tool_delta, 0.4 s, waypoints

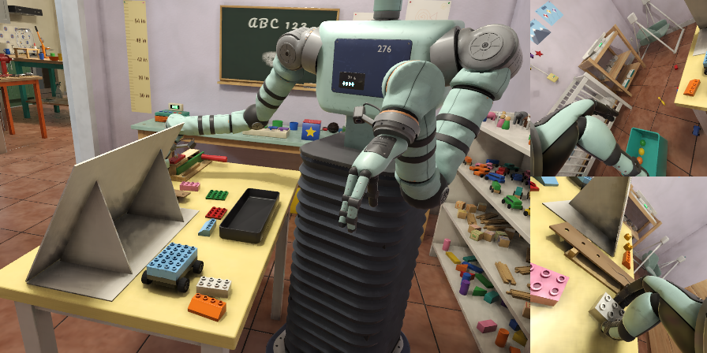R -344 439 1142, 0 100 0, -54 0 -84, 27, tips 13 18 104, 18 56 106, 4 57 105. L 154 213 473, 0 100 0, 61 0 79, 81, tips 13 10 103, 18 -89 104, 3 -90 105. Base. Camera 457, 2 33 94, 100 -5 0

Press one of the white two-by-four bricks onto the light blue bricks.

R502499488500500500484t503529490i499480493m500490497 L500500500 B500500500
